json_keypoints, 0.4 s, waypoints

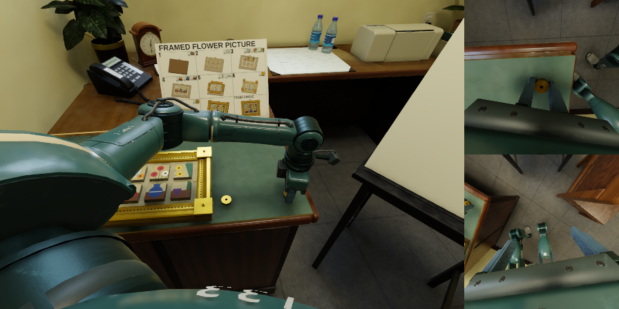R 373 -185 1047, 0 0 -100, 0 -100 0, 110. L 491 153 772, 0 0 -100, -88 -47 0, 26. Base. Head 37 43. Camera 95 50 1273, 58 44 -68, 61 -80 0
{"right": {"points": [373.3, -184.8, 1167.0, 373.2, -119.7, 1047.1, 373.2, -249.7, 1047.0]}, "left": {"points": [491.4, 153.0, 891.6, 471.0, 142.1, 771.7, 511.9, 163.8, 771.6]}, "base": [0.0, 0.0, 0.000], "head": [0.650, 0.750]}

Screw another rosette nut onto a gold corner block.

{"right": {"points": [373.3, -184.7, 1167.0, 373.2, -119.7, 1047.0, 373.2, -249.7, 1047.0]}, "left": {"points": [492.2, 153.6, 915.6, 483.2, 148.6, 795.7, 501.2, 158.5, 795.6]}, "base": [0.0, -0.1, 0.000], "head": [0.648, 0.750]}
